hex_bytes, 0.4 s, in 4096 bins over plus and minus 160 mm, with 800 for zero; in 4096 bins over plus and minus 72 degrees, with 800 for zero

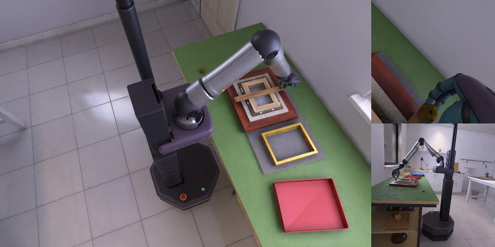R 504 1072 756, 0 100 -1, 85 0 53, 22, tips 14 27 124, 24 64 126, 6 63 125, -10 42 56, -22 42 51. Base. Camera 1989, -4 90 44, 100 4 0

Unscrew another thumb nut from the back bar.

8048007FE8037FF5FCED28008008008007EF7F8800800800800800800800800800800800800
